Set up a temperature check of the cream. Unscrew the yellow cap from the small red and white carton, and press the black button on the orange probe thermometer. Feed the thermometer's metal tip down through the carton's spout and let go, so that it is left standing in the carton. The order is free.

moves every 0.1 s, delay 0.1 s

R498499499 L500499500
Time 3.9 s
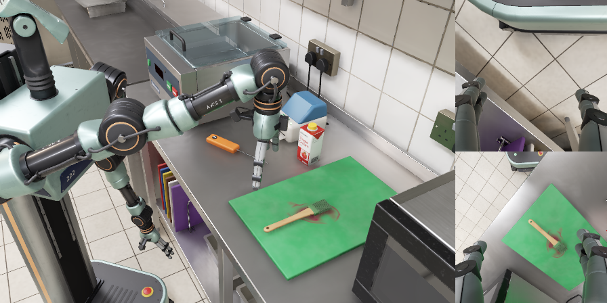C537 R520651438500600500530500595126t500425646i512574647m488574647e445619430 L417860548512599504406510533126t500575646i512426647m488426647e392725545

R498498499 L500498500
R498495499e500496500 L499495500e500496500
R498490500e500491500 L499491500e502491499
R498486500e500487500 L500486500e502487499
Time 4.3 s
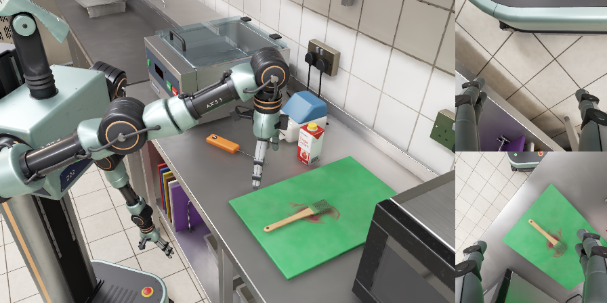C537 R520649438500600500530500595126t500425646i512574647m488574647e445617430 L417858548512599504406510533126t500575646i512426647m488426647e392723546

R498483499e500484500 L500482500e501483499
R498479499e500480500 L499479500e499480500
R498476499e500479500 L499476500e494478502
R498473500e499477500 L500473500e490476503
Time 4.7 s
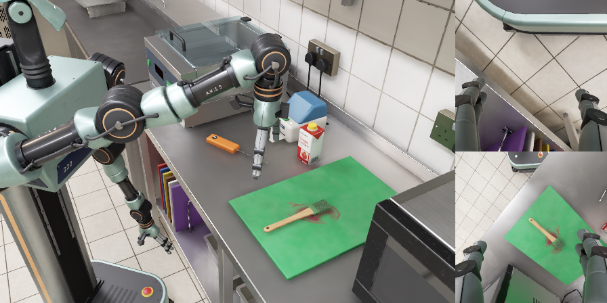C537 R520642438500600500530500595126t500425646i512574647m488574647e445611430 L417851548512599504406510533126t500575646i512426647m488426647e391717546

R498474500e500478500 L500474500e494477502
R499476499e500478500 L500476500e498478501
R499476499e500477500 L499476500e498477500
R499477499e500478500 L499477500e500478500
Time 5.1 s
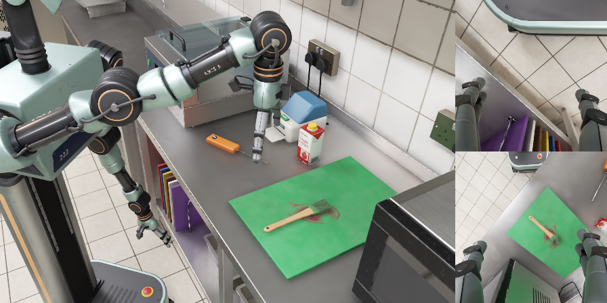C537 R520630438500600500530500595126t500425646i512574647m488574647e445598429 L417839548512599504406510533126t500575646i512426647m488426647e388704547

R499477500e500478500 L500477500e501478499
R499477500e500478500 L500477499e502478499
R498477500e500478500 L500478500e501478499
R498476499e500478500 L499477500e499478500
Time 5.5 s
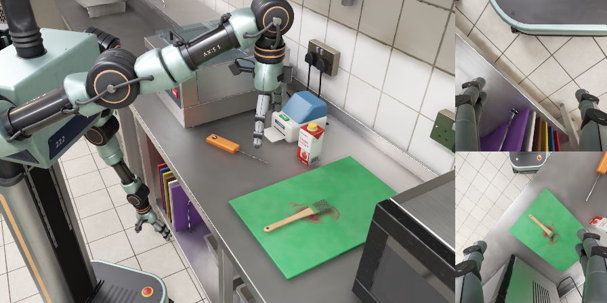C537 R520620438500600500530500595126t500425646i512574647m488574647e445589430 L417829548512599504406510533126t500575646i512426647m488426647e389694547

R499475499e500477500 L500476500e498478501
R499476499e500478500 L499477500e499478500
R498476499e500477500 L500476500e499477500
R498476499e500478500 L499476500e499478500
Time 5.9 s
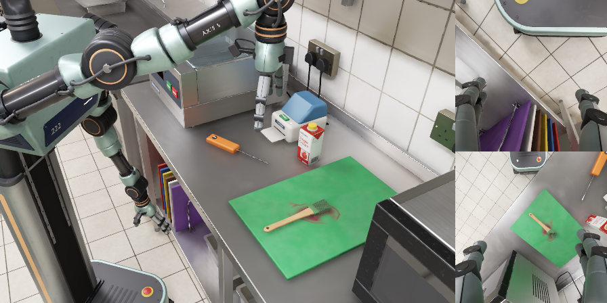C537 R520610438500600500530500595126t500425646i512574647m488574647e445579429 L417819548512599504406510533126t500575646i512426647m488426647e389684547

R499477499e500478500 L499477499e500478500
R499477500e500478500 L499478499e501478499
R498476500e500477500 L500476499e499478500
R498477500e500478500 L500477500e500478500
